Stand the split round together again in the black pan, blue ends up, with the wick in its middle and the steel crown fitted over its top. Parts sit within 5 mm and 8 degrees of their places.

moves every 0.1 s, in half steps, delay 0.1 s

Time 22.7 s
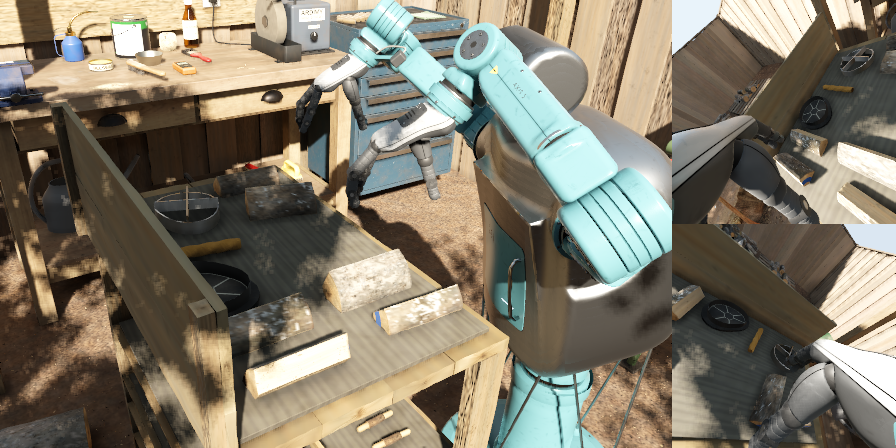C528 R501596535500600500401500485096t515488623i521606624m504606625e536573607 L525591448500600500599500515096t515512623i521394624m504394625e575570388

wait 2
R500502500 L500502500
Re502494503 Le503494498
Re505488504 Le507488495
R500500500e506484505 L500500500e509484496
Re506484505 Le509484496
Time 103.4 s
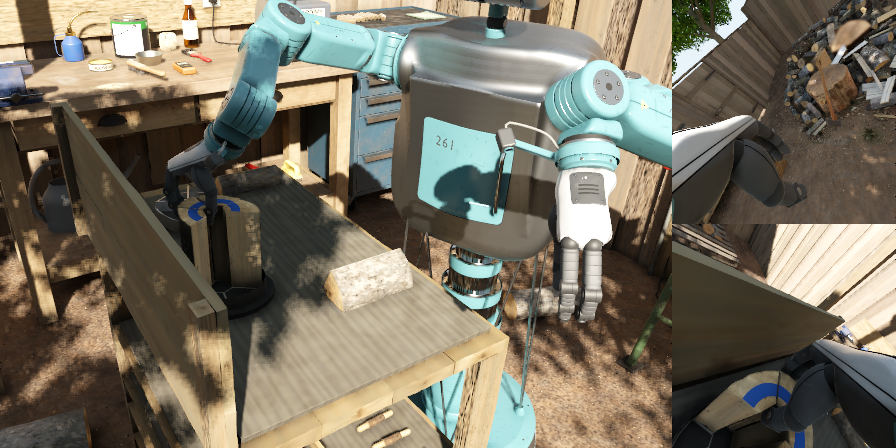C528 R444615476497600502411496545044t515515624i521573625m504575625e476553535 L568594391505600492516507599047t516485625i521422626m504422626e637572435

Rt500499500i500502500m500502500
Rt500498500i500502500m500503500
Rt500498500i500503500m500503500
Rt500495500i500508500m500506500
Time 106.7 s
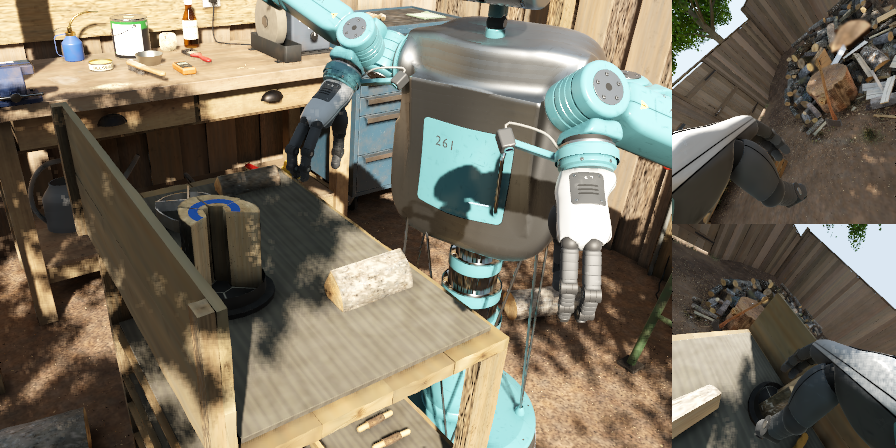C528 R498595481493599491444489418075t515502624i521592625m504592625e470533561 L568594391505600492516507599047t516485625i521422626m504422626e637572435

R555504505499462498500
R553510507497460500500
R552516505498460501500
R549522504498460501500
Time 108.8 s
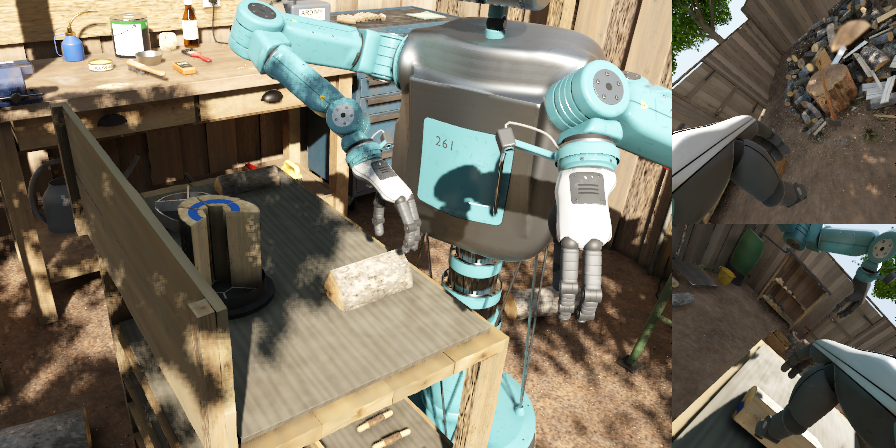C528 R530629484509599486554484417075t515502624i521592625m504592625e463556554 L568594391505600492516507599047t516485625i521422626m504422626e637572435

R500514497e501502494
R500530497501500502500e502520486
R502546496
R502556496
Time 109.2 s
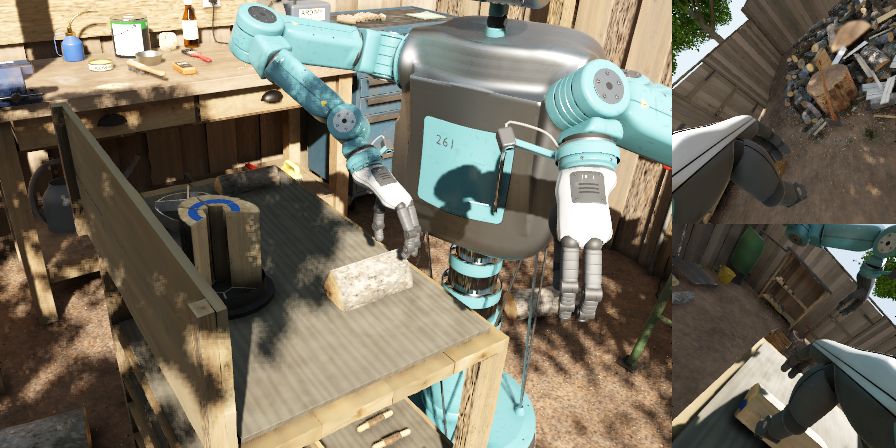C528 R530633483508599487554484417075t515502624i521592625m504592625e463558553 L568594391505600492516507599047t516485625i521422626m504422626e637572435

R501554494
R503552498t500502500i500498500m500498500
R503542498t500504500m500499500
R500530497t500502500m500498500
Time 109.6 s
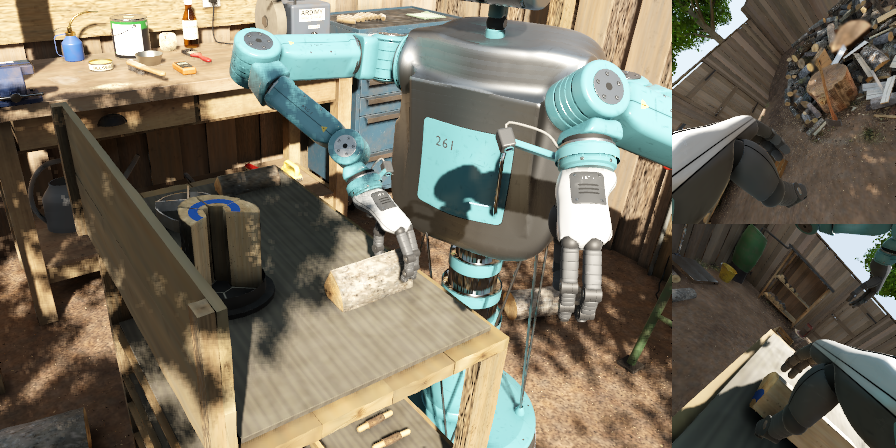C528 R531644482508599487554484417073t515503624i521591625m504591625e462569550 L568594391505600492516507599047t516485625i521422626m504422626e637572435

R500516500t500504500i500497500m500498500
Rt499500500i500499500m500499500
hold
Rt500502500i500497500m500497500
Rt500504500i500495500m500495500
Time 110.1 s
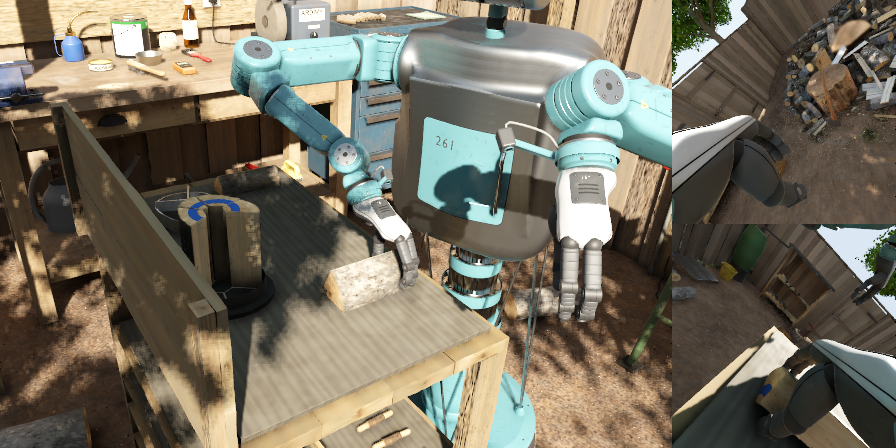C528 R531647482508599487554485417069t515505624i521589625m504589625e462573550 L568594391505600492516507599047t516485625i521422626m504422626e637572435

Rm500495500
Rt500505500i500495500m500495500
Rt500505500i500495500m500495500
Ri500495500m500495500
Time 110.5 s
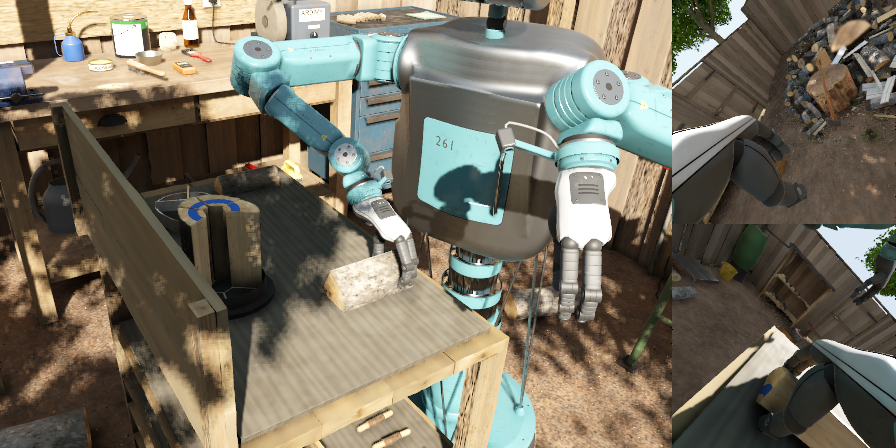C528 R531647482508599487554485417061t515508624i521584625m504584625e462573550 L568594391505600492516507599047t516485625i521422626m504422626e637572435

Rt500499500i500501500m500498500
Rt500506500i500497500
Rt501513499i500493499m500497499
Rt501518499i499489499m500496499
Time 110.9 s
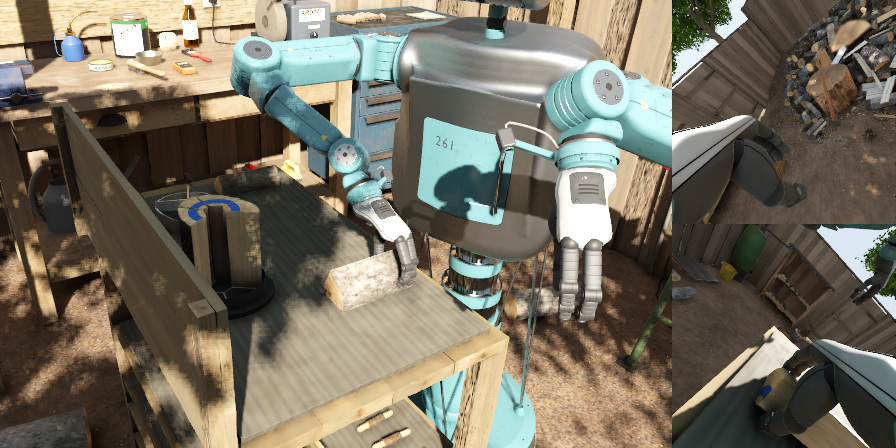C528 R531647482508599487554484417058t515509624i521582625m504582626e462573550 L568594391505600492516507599047t516485625i521422626m504422626e637572435

Rm500495499
Rt500517498i499489499m500493499
Rt500515498i500488499
hold
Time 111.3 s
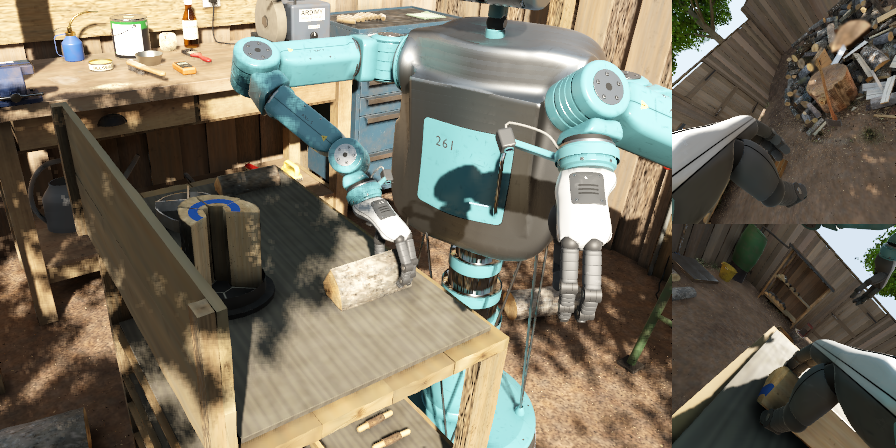C528 R531647482508599487554484417053t515513624i521580625m504581625e462573550 L568594391505600492516507599047t516485625i521422626m504422626e637572435

hold
R495464496500502500500
R488432494498506501500
R483428490500508503500e505430507
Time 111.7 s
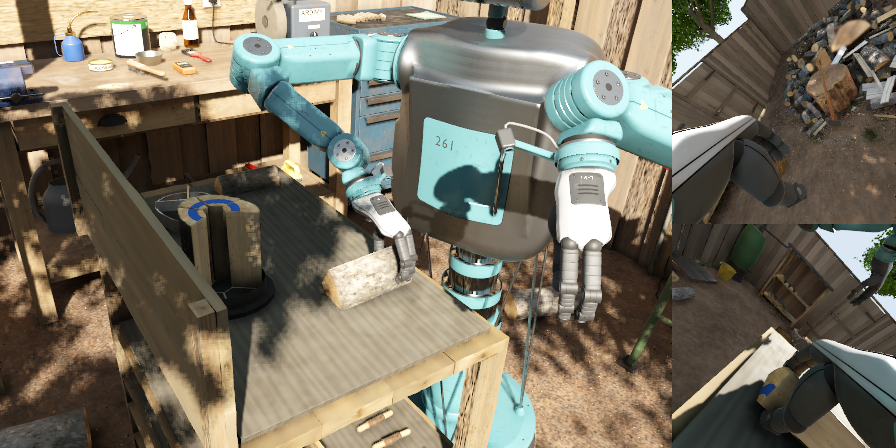C528 R530642482508599486553484417052t515513624i521580626m504580625e462571551 L568594391505600492516507599047t516485625i521422626m504422626e637572435

R482444488501508504500e505438507
R480452485501506504500e510448503
R477456484501506504500e509450506
R474462484501508504500e512452504
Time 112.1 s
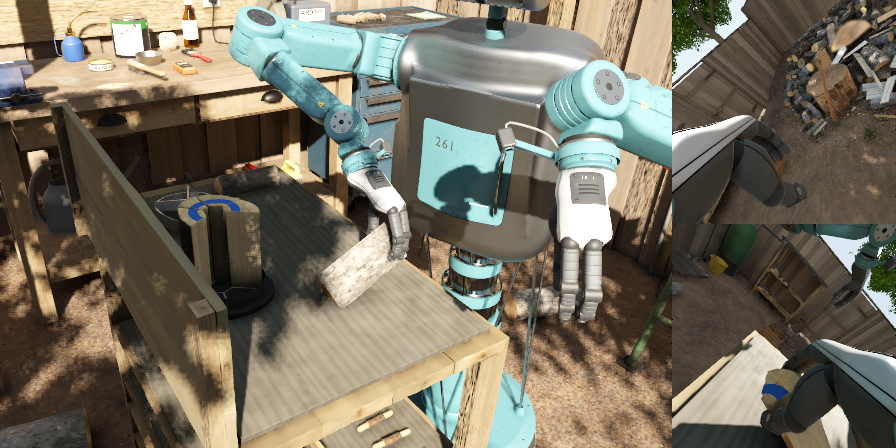C528 R526631479505599486549485414051t515513624i521579626m504579625e463559552 L568594391505600492516507599047t516485625i521422626m504422626e637572435

R471462479501508504500
R470466477502506506500
R467470477503506508500
R466472475503506508500
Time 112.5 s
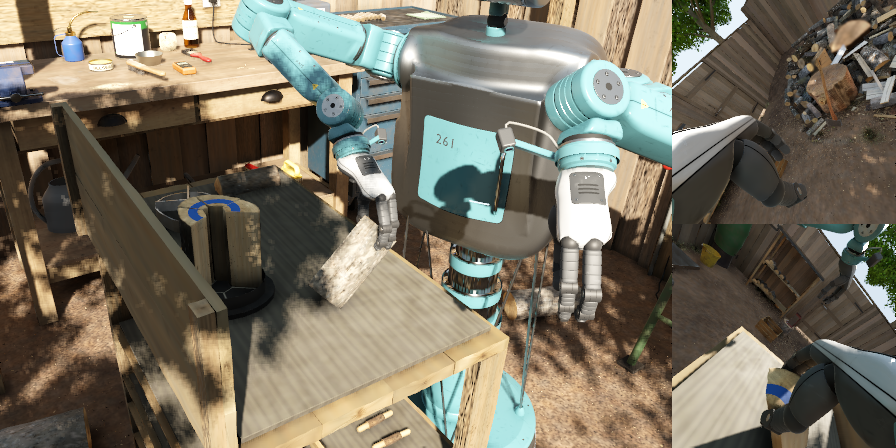C528 R520624475501599487545488411050t515513624i521579626m504578625e465549553 L568594391505600492516507599047t516485625i521422626m504422626e637572435

R463474475502504506500
R462478473502504506500e509486499
R462482473503504508500e500502500
R462488473505504507500
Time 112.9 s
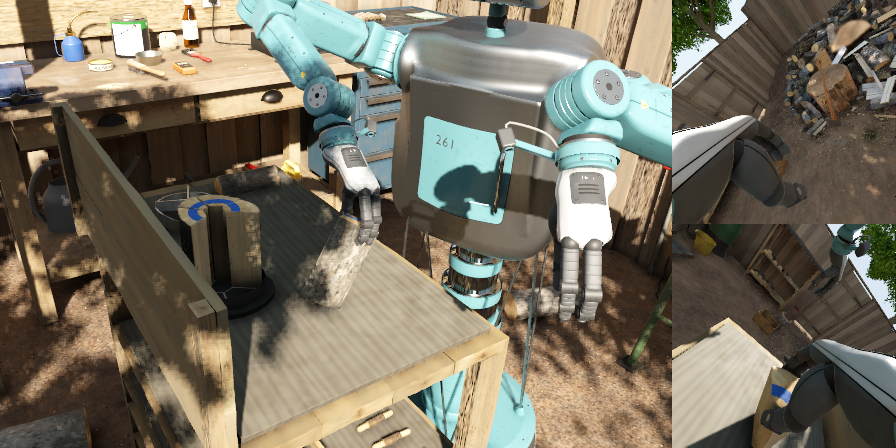C528 R512619470496599489542491410050t515513624i521579626m504578625e468542553 L568594391505600492516507599047t516485625i521422626m504422626e637572435

R459490473505504507500
R461494471505502507500
R461496471503502508500
R458500471503502508500
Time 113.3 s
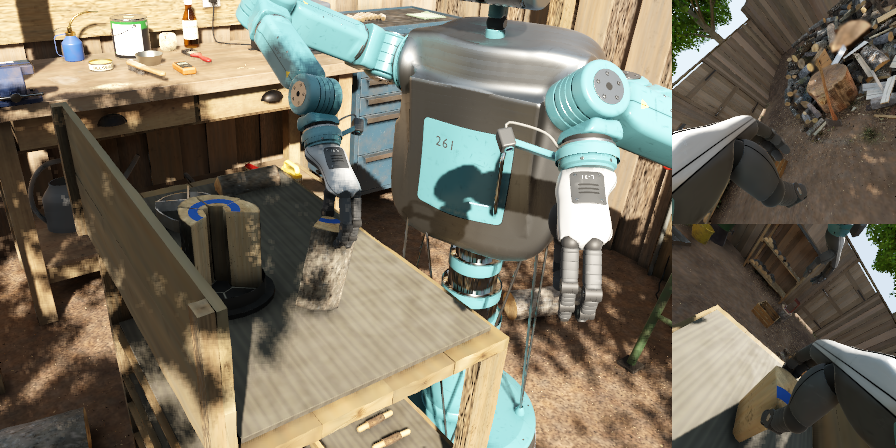C528 R503617464491599492541497409050t515513624i521578626m504578625e468544551 L568594391505600492516507599047t516485625i521422626m504422626e637572435

R462502473505500507500
R475494481506500498500
R490486492506500488500
R493480497506500484500
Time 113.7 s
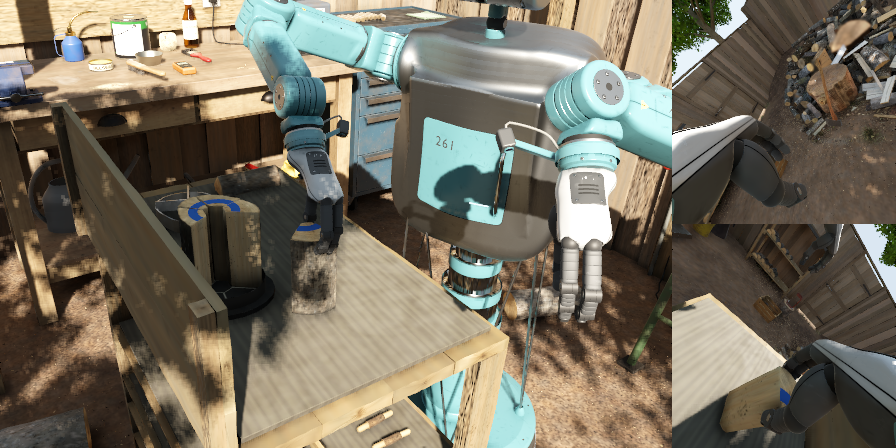C528 R497617460491599496540500408050t515513624i521578626m504578625e468548549 L568594391505600492516507599047t516485625i521422626m504422626e637572435

R497478500506500484500
R499484498505500489500
hold
R500498500
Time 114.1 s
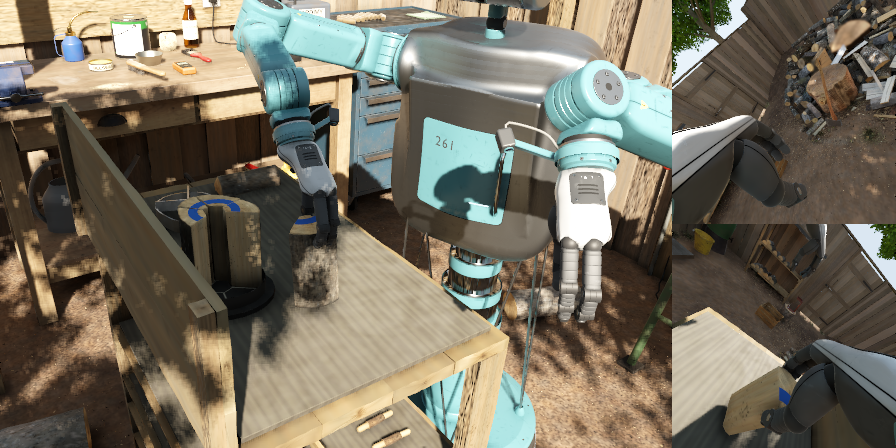C528 R496613460500600500540500409050t515513624i521578626m504578625e466552549 L568594391505600492516507599047t516485625i521422626m504422626e637572435

hold
hold
R501470502498488501500
R498442501495476503500e499494506
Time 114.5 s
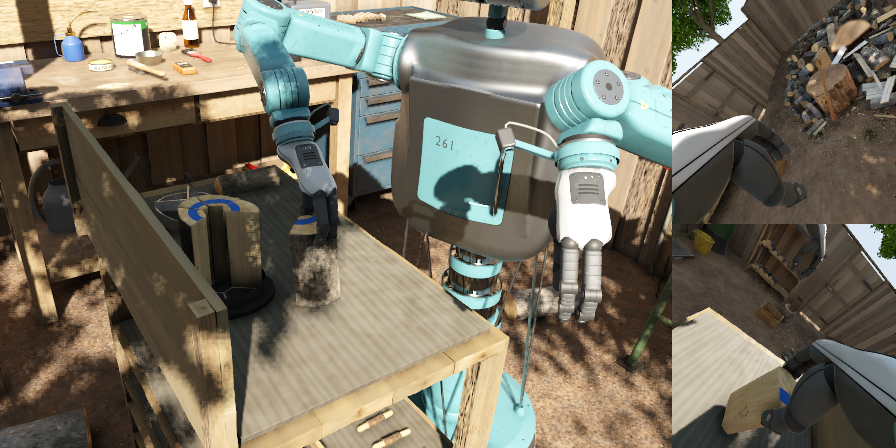C528 R496613460500600500541500409050t515513624i521578626m504578625e466552549 L568594391505600492516507599047t516485625i521422626m504422626e637572435

R490424500492466503500t501514499i499491499m501497500e500496503
R478424500492462503500e499504498
R454442498492462503500e497516492
R433464495492462503500e500524483
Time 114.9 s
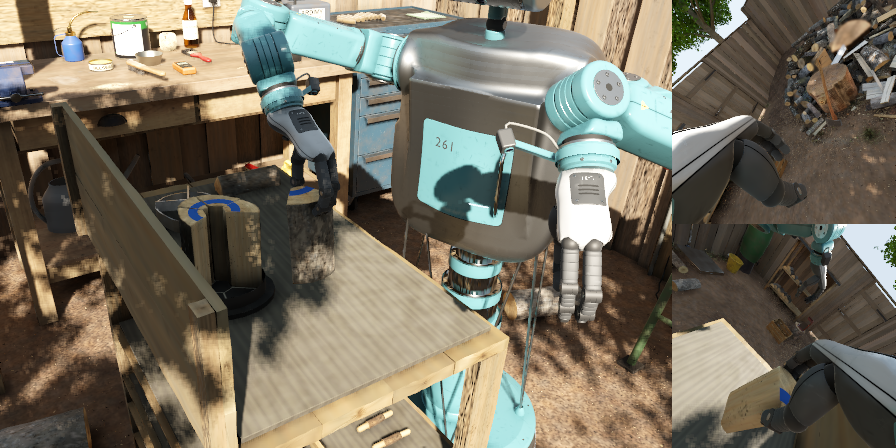C528 R493598460498600495562497422050t515514625i521579626m504579626e466552550 L568594391505600492516507599047t516485625i521422626m504422626e637573435

R418490498492460503500e502532482
R417510504492460503500
R422528513494462502500
R431538524493466500500
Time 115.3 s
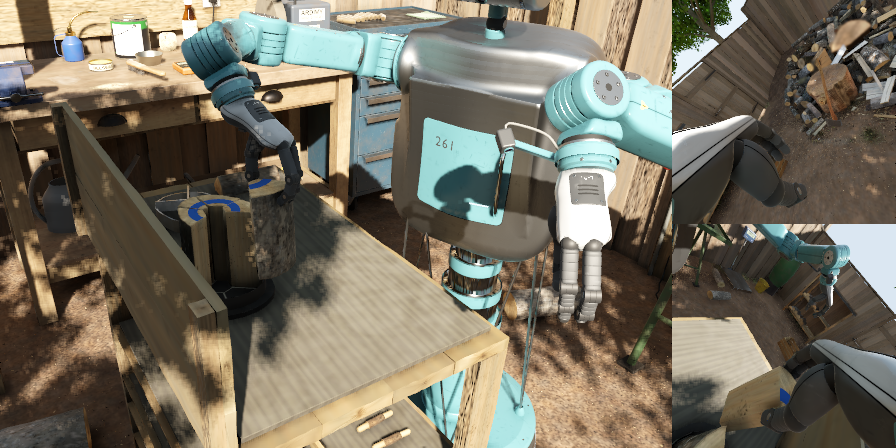C528 R477597460499599489581494442050t515514625i521579626m504579626e466558547 L568594391505600492516507599047t516485625i521422626m504422626e637572435

R443542527496478501500
R455538527
R475524517
hold
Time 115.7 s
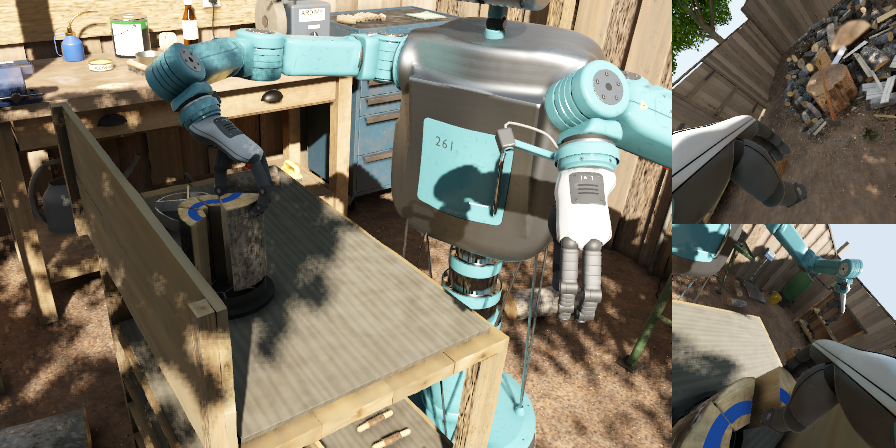C528 R466606465501599486588492453050t515514625i521579626m504579626e465565546 L568594391505600492516507599047t516485625i521422626m504422626e637572435

R500498500
hold
hold
R498498504497498502500
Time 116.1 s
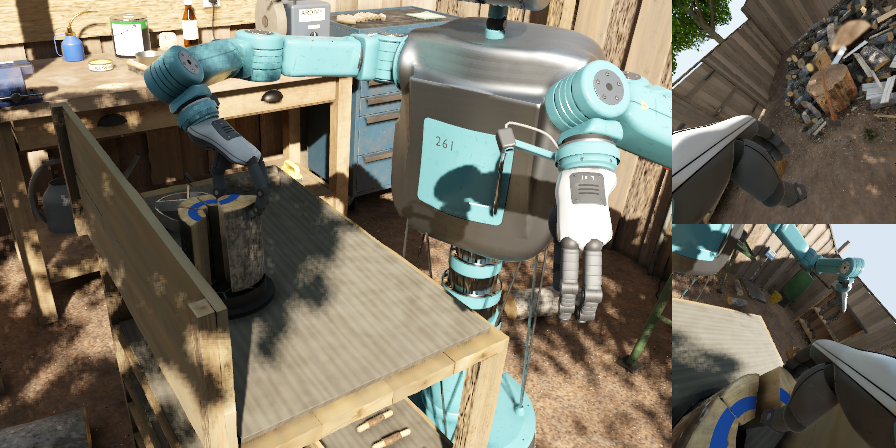C528 R466606465501599486588493453050t515514625i521579626m504579626e464566547 L568594391505600492516507599047t516485625i521422626m504422626e637572435

R497498510494498502500
R498500511494498502500
R499502508494498502500
R498504504
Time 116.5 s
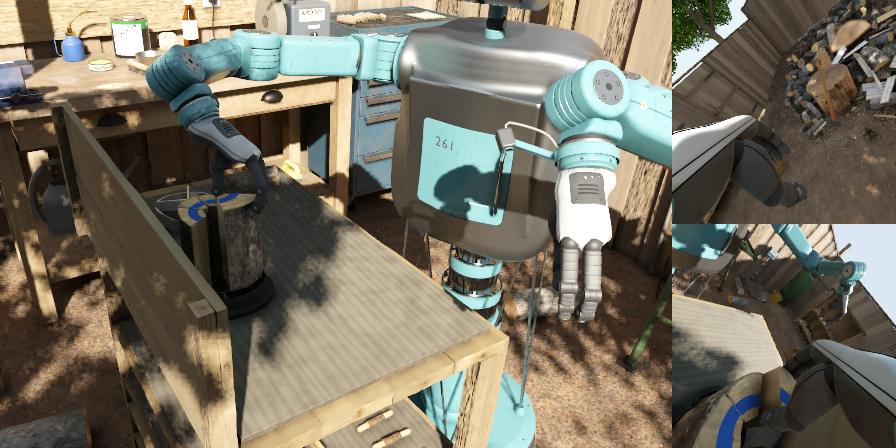C528 R465606467500599483589493454050t515514625i521579626m504579626e463566549 L568594391505600492516507599047t516485625i521422626m504422626e637572435

R500506503
R501510502e498500501
R500514500
R500518500
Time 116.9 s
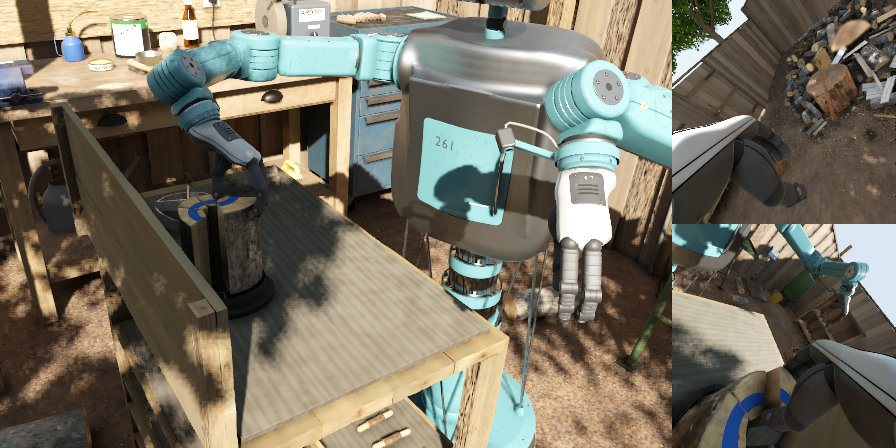C528 R465608467499598482589492455050t515514625i521579626m504579626e462567551 L568594391505600492516507599047t516485625i521422626m504422626e637572435

R500524500
R500524500
R502520499
R503514500
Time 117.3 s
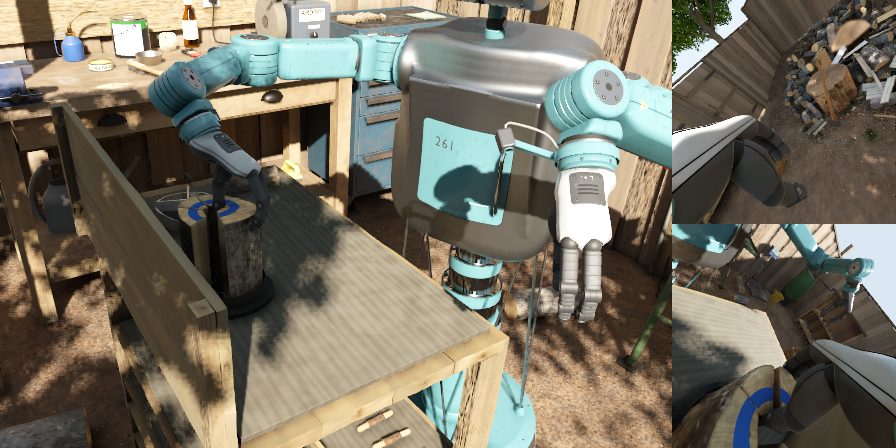C528 R465613467499598482589492455050t515514625i521579626m504579626e462569551 L568594391505600492516507599047t516485625i521422626m504422626e637572435

R503508500
R500504500t502513499m500497499
hold
hold
Rt501510499i500493499
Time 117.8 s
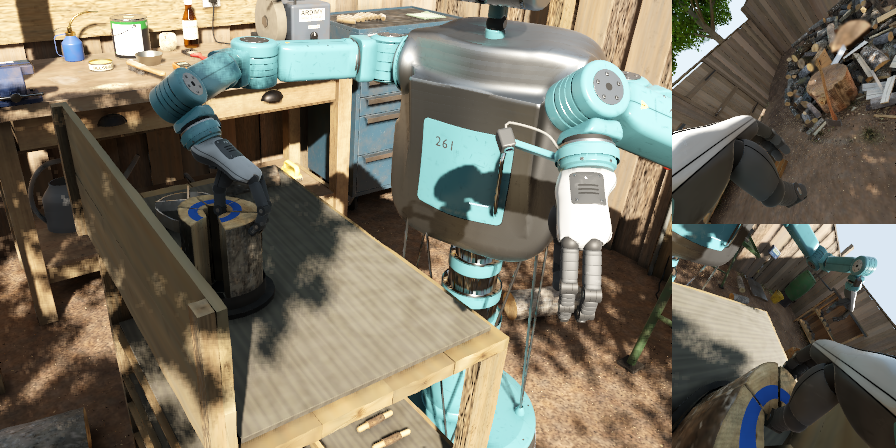C528 R465615467499598482589492455050t515514625i521579626m504579626e462571551 L568594391505600492516507599047t516485625i521422626m504422626e637572435

Rt500503500i500498500m500499500
Rt500499500i500501500m500501500
Rt500499500i500501500m500502500
Rt500498500i500502500m500502500
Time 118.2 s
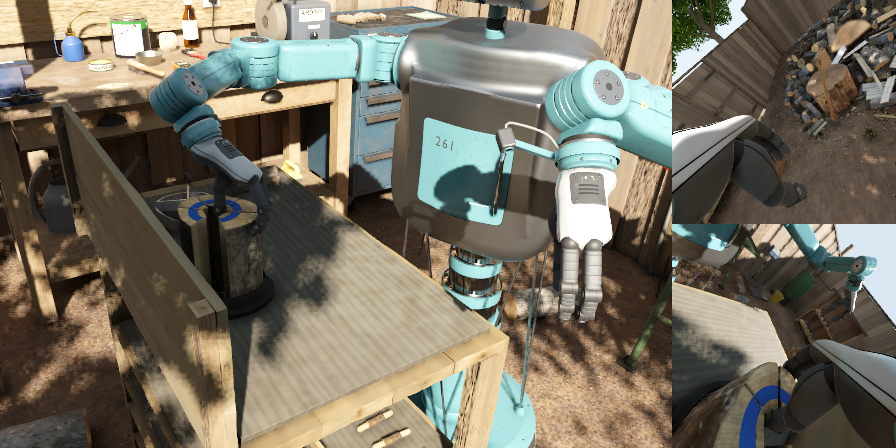C528 R465615467499598482589492455053t515512625i522580626m504580626e462571551 L568594391505600492516507599047t516485625i521422626m504422626e637572435

Rt500498500i500502500m500502500
Rt500495500i500505500m500505500
Rt500496500
Rt500498500
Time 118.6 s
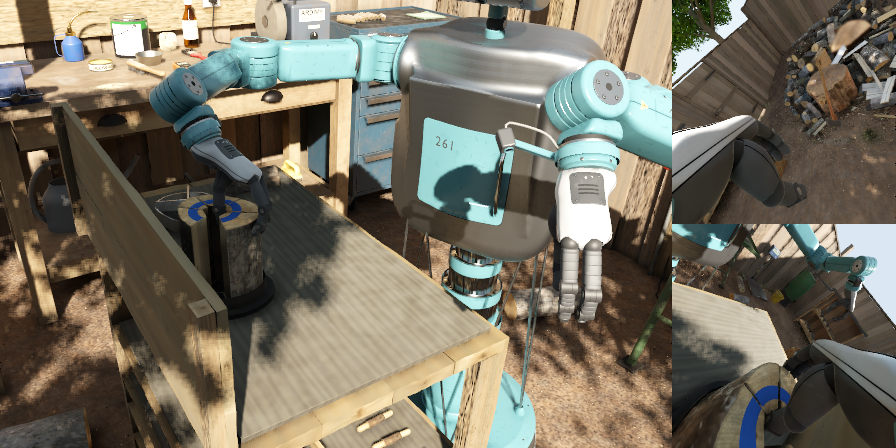C528 R465615467499598482589492455060t515509625i522584626m504584626e462571551 L568594391505600492516507599047t516485625i521422626m504422626e637572435

hold
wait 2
R500470500
R500440507t501497500i499502500m500503500e501464504
R501432533502504499500
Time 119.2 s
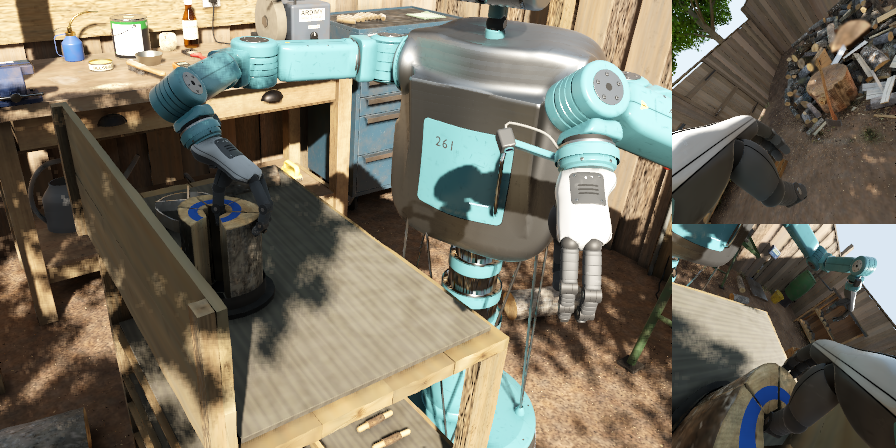C528 R465613467499598482589492455062t515508625i522586626m504585626e462570551 L568594391505600492516507599047t516485625i521422626m504422626e637572435

R500450566504510499500
R495484594504514499500
R494514607504514499500
R496530613505514497500
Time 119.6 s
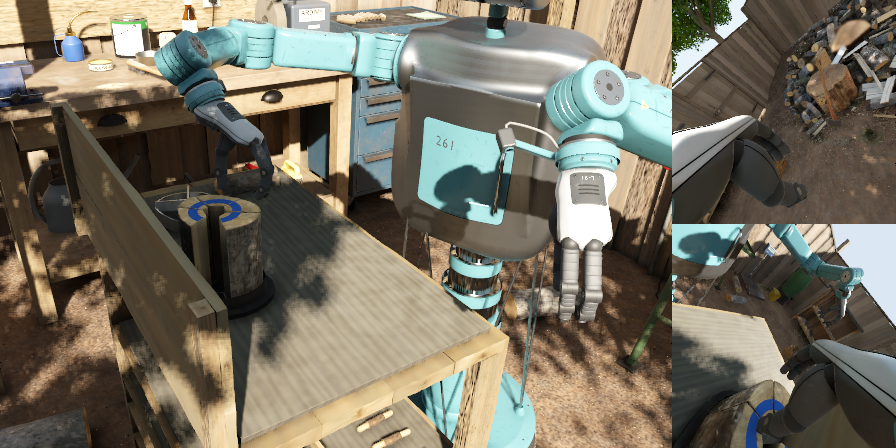C528 R465603479498599484586493449067t515505625i521587626m504588626e457564565 L568594391505600492516507599047t516485625i521422626m504422626e637572435

R499534613505514497500e490512622
R499534613505514497500
R497532612505514497500
R496532613505514497500
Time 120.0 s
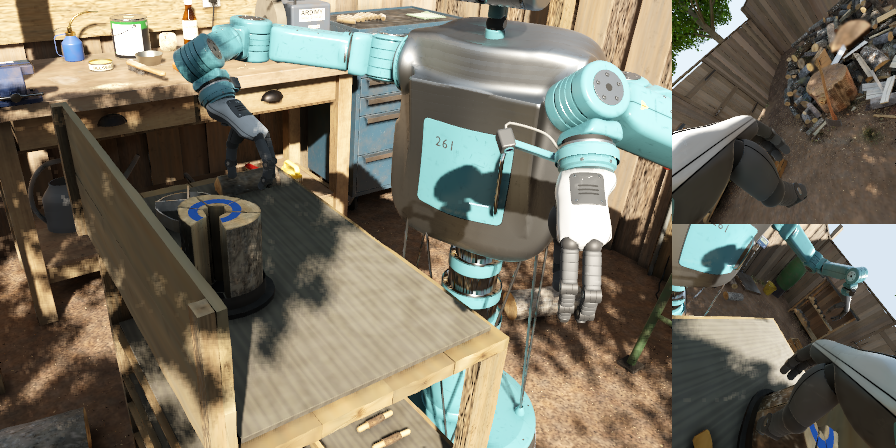C528 R464610503498599487580493440067t515505625i521587626m504588626e455567590 L568594391505600493516507599047t516485625i521422626m504422626e637572435

R496532613505514497500
R496532613505514497500
R497532612505514497500
R497532612506514498500
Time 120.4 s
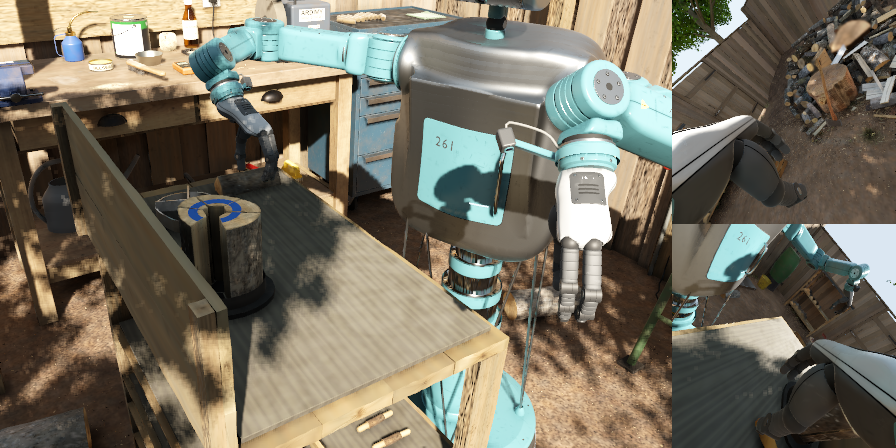C528 R464616526499599489573494432067t515505625i521587626m504588626e461572614 L568594391505600492516507599047t516485625i521422626m504422626e637572435

R496532613506512498500
R496532613505514497500
R496532613505514497500e571518580
R497534612505514497500e574522570
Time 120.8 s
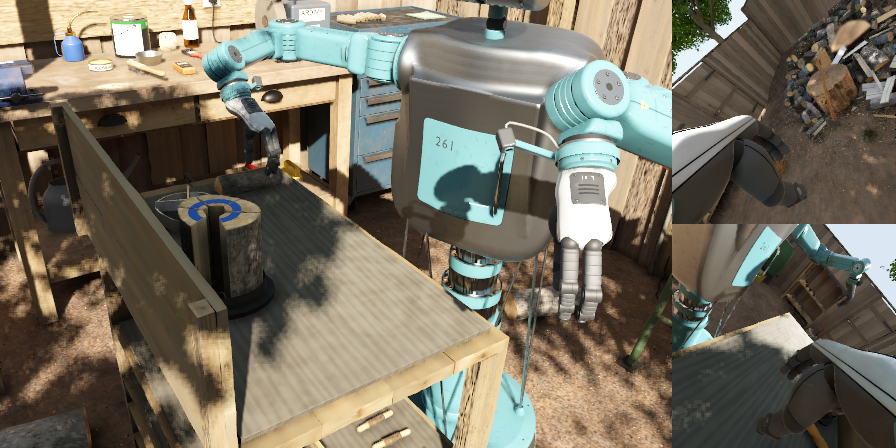C528 R463623550500600492566495425067t515505625i521587626m504588626e473576634 L568594391505600492516507599047t516485625i521422626m504422626e637572435

R496532610505514497500e574516560
R496532610505514497500
R496530606505512497500
R497526587503508498500
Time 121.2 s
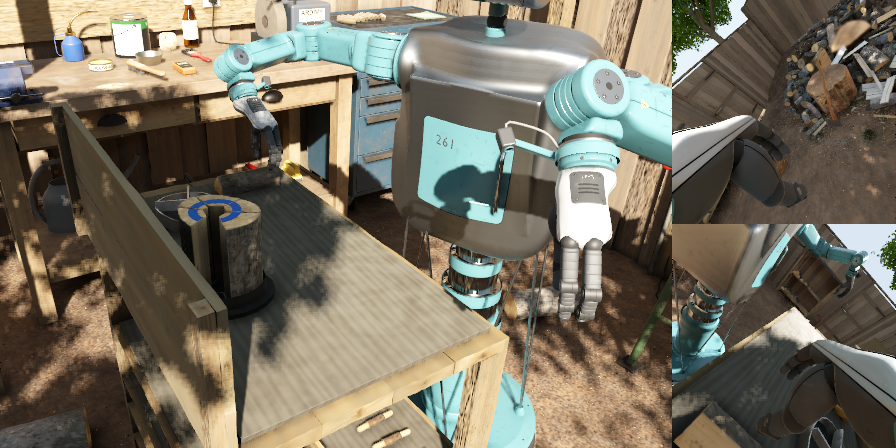C528 R463630573501600495558495418067t515505625i521587626m504588626e490579647 L568594391505600492516507599047t516485625i521422626m504422626e637572435

R499520564502504499500
R498510536
hold
R498500501
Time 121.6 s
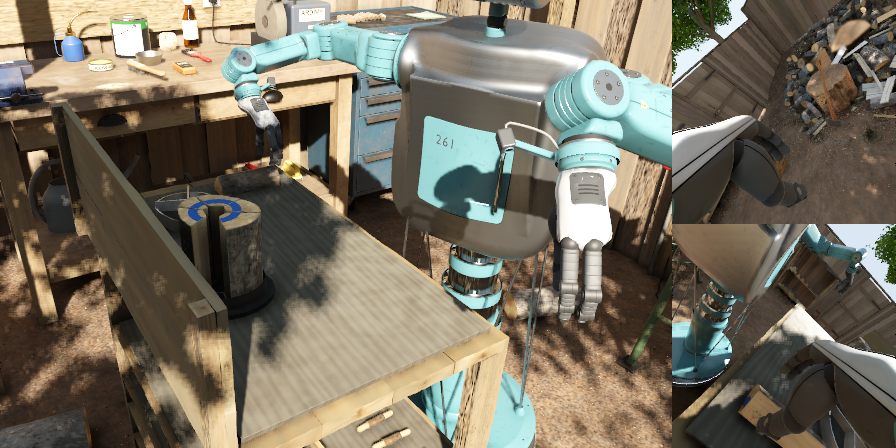C528 R463634587502600496554495416067t515505625i521587626m504588626e499579652 L568594391505600492516507599047t516485625i521422626m504422626e637572435

hold
hold
R500512497
R499524496
R499536496
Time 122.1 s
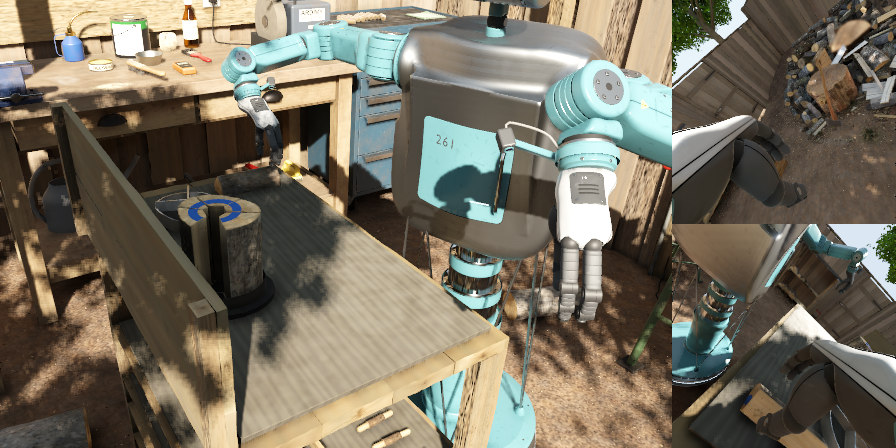C528 R462635587502600496554496416067t515505625i521587626m504588626e498579652 L568594391505600492516507599047t516485625i521422626m504422626e637572435

R500544497
R502546499e495510496
R500542500t500501500i500499500m500497500
R500532500i501500500m500499500
